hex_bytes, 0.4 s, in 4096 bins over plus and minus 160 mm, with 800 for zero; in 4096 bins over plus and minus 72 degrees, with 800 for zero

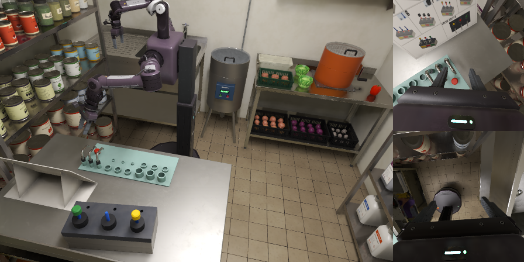R -548 755 1936, 0 100 0, 20 0 98, 110. L -562 904 1084, -38 87 -30, -65 -2 76, 52. Base. Camera 1109, 4 63 78, 100 -6 0

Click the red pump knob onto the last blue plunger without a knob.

8008008008008008000003F37FD922844798794882800800800
